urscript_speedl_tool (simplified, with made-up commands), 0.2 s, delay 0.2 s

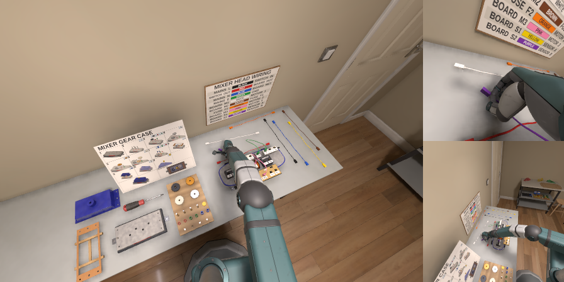R 72 932 505, -24 97 6, 25 0 97, 0, tips 18 41 108, 19 53 109, 6 44 73. Base. Head 82 58. Camera 930, 0 85 53, 100 0 0

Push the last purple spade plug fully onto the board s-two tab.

speedl(in_tool([0.003, 0.001, -0.008, 0.00, 0.00, 0.00]), a=5)
rq_move(255)
set_thumb([0.000, 0.000, 0.000])
set_index([0.000, 0.000, 0.000])
set_middle([0.000, 0.000, -0.006])
set_base([0.000, 0.000, 0.00])
set_head([0.00, 0.00])
